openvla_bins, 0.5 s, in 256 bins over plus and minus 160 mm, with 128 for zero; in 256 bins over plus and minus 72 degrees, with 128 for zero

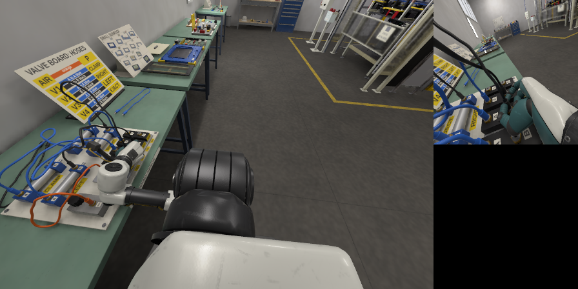R -395 15 641, -69 -4 72, 60 -60 54, 0, tips 22 36 104, 19 59 109, 7 45 62, -10 43 56, -22 42 51. Base. Head -85 49. Camera 577, 4 -65 -76

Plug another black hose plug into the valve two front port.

128 124 124 128 128 128 0 128 128 128 128 128 128 128 128 128 128 128 128 128 128 128 128 128 128 128 128
